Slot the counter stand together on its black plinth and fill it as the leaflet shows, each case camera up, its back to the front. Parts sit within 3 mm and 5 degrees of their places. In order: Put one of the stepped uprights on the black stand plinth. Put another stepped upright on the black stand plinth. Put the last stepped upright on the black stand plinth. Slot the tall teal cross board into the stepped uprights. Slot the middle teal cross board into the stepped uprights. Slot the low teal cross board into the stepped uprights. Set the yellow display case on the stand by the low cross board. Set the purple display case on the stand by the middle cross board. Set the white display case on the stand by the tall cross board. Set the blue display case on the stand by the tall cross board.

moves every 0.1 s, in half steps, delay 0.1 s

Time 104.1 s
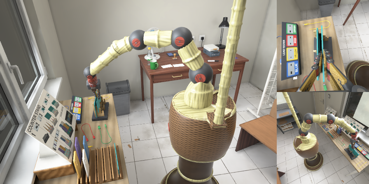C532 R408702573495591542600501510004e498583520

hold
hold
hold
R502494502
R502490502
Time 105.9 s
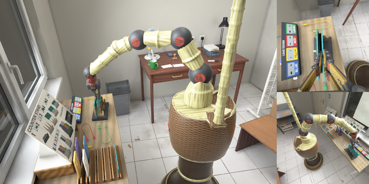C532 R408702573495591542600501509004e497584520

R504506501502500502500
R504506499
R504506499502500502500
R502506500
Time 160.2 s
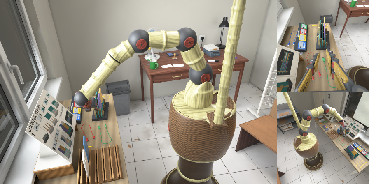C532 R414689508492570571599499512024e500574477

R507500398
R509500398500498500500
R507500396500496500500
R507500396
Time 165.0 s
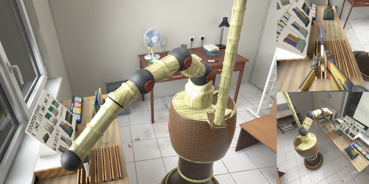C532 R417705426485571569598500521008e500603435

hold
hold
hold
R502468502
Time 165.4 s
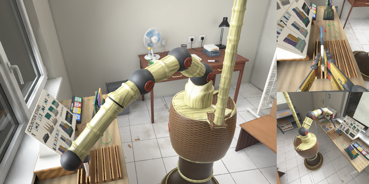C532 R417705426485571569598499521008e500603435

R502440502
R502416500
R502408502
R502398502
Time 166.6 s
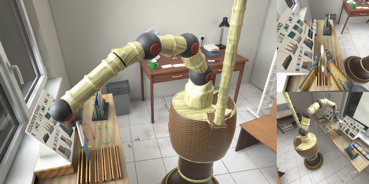C532 R416654446486571569598500520007e509567451

R493492606
R492506608502504500500
R493508606502504500500
R495510607500504500500
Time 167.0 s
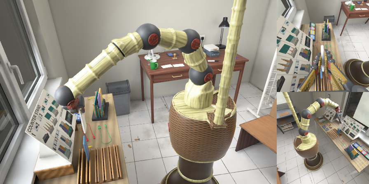C532 R413655468489571570599500517007e508562462

R495510607500504500500
R494512609500504500500
R492512608500504500500
R493510606500504500500
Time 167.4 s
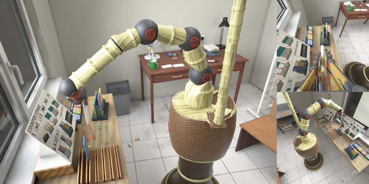C532 R412658491491571570599499513007e507560473

R493510606502504500500
R493510606502504500500
R495512607500504500500
R493510606500504500500
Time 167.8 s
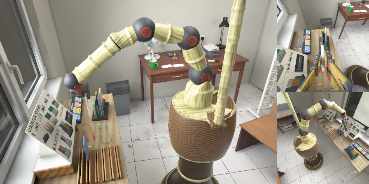C532 R409661514494571570599499510007e504561483

R493510602
R494508586500502500500
R498504567
R498500542502502502500
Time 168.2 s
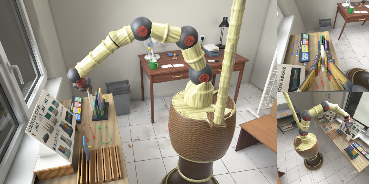C532 R408664533495571570600498508007e502562491

R502500523
R502498511
hold
hold
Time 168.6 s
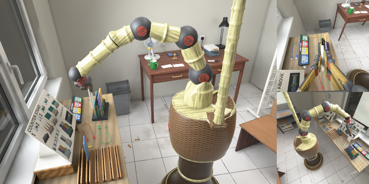C532 R408664536495571570600499508007e502562492

hold
R501498527
R498498555
R496498579
R495498593
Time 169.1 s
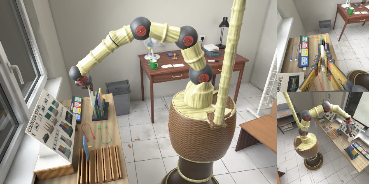C532 R407664543495571571600499508007e501563497

R497498597
R495496597
R495494597500500500500
R495496597
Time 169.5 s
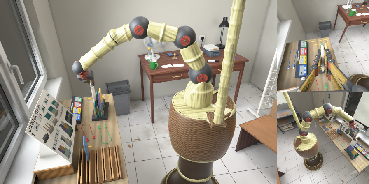C532 R405664564496571570600499507007e500564507

R495498595
R496498589
R498500569
R502506543
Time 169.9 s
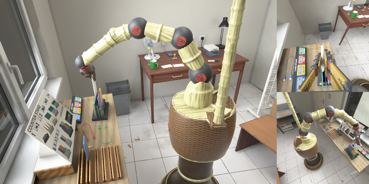C532 R404665584496571570600498507007e498567515

R505508519
R507506505
R506502499
hold
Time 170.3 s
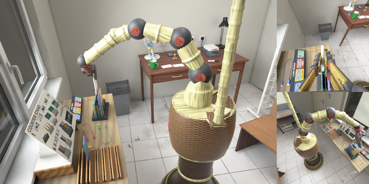C532 R405667588496571570600499507007e498568517

hold
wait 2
R503496494
hold
R503496496
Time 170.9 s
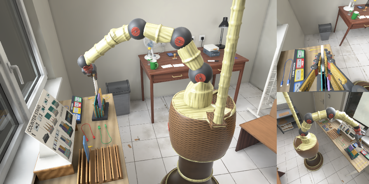C532 R405667588496571570600499507007e498568517

hold
hold
R502510498
R502524498
R502538498
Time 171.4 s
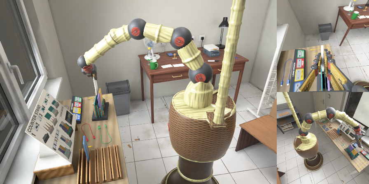C532 R405669588496571570600499507007e497570517

R498542500
R500544498
R502542498
R504542499
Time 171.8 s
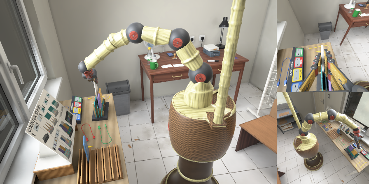C532 R404679588496571570600498507007e494575518

R504540499
R504530499
R504516499
hold
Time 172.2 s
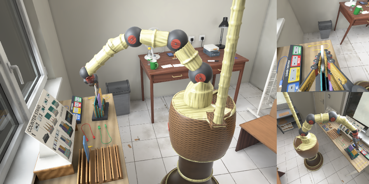C532 R404687588496571570600499507007e492579518

hold
R502496498
hold
hold
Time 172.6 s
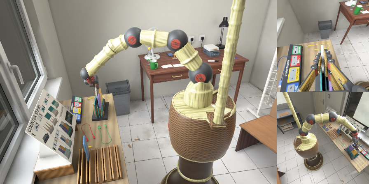C532 R404688588496571570600499507007e492579518

R502498498
R502502498
R502504498
R502504498
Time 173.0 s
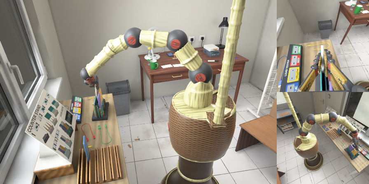C532 R404689588496571570600499507007e492580518

hold
hold
R502498498500500500512
Re509532496
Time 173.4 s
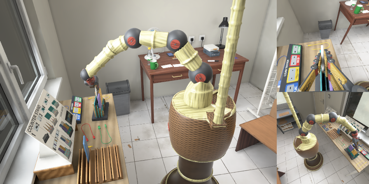C532 R404689588496571571600499507007e491580518

Re509530496
hold
hold
hold
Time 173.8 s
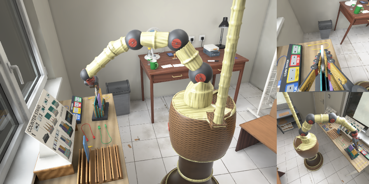C532 R404689588496571571600499507007e493583518

hold
hold
hold
hold
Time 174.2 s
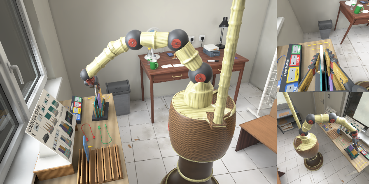C532 R404690588496571570600499507019e493582518

hold
R500496498
R498496498
R498496498
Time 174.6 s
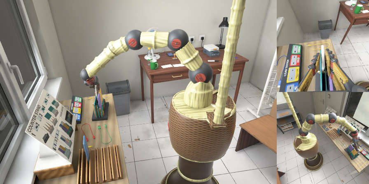C532 R404690588496571570600498507019e493583518

R498496498
hold
hold
hold
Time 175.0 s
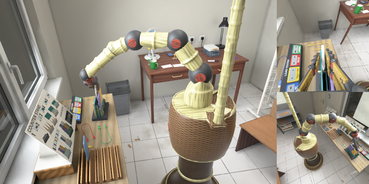C532 R403690587496571570600498507019e492583518

R502476480
R503456460
R504440444
R510442437500500500505
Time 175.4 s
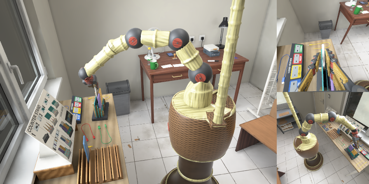C532 R404683580495571571600499508019e495577514

R508458422500498500500
R508480410
R510500402500498500500
R509506398500498500500
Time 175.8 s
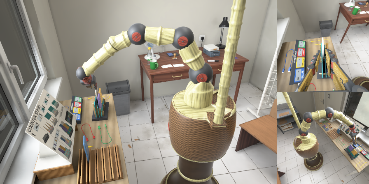C532 R405678562494571571600499509024e497572505

R509510396500498500500
R509508398500498500500
R510510398498496500500
R510508400
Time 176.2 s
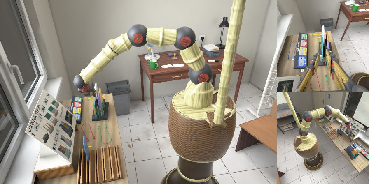C532 R406680540492571570599500512024e498571494

R510508400500498500500
R508510400500498500500
R510510400498496500500
R508508400498496500500
